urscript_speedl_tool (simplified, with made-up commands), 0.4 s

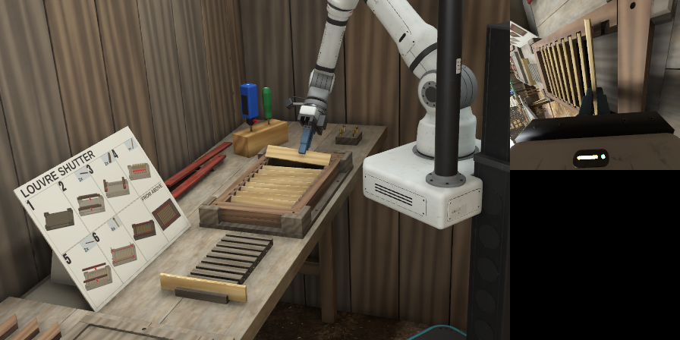R 92 690 1902, -32 76 -56, 29 64 71, 7. Base. Camera 769, -3 36 93, 100 7 0

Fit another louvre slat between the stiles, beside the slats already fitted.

speedl(in_tool([-0.003, -0.002, 0.035, 0.00, -0.14, 0.01]), a=5)
rq_move(255)
set_base([0.000, 0.000, 0.000])
